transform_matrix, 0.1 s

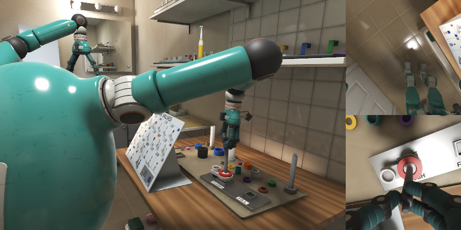R 347 -505 174, 5 8 -100, -90 -43 -8, 4, tips 0 -11 146, 12 10 147, -12 11 146. L 492 193 442, 0 0 -100, 0 -100 0, 126, tips 0 75 145, 12 -74 147, -12 -74 147. Base. Camera -497 -448 463, 96 18 -21, 19 -98 1
right matrix: 0.433 -0.900 0.049 0.347 -0.900 -0.428 0.083 -0.505 -0.054 -0.081 -0.995 0.174; gripper: 0.004; thumb: 0.000 -0.011 0.146; index: 0.012 0.010 0.147; middle: -0.012 0.011 0.146
left matrix: 1.000 -0.001 0.000 0.492 -0.001 -1.000 -0.004 0.193 0.000 0.004 -1.000 0.442; gripper: 0.126; thumb: 0.000 0.075 0.145; index: 0.012 -0.074 0.147; middle: -0.012 -0.074 0.147
base: 0.000 0.000 0.000

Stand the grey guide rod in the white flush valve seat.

right matrix: 0.715 -0.697 0.047 0.346 -0.699 -0.712 0.074 -0.504 -0.019 -0.086 -0.996 0.174; gripper: 0.010; thumb: 0.000 -0.014 0.146; index: 0.012 0.013 0.147; middle: -0.012 0.015 0.146
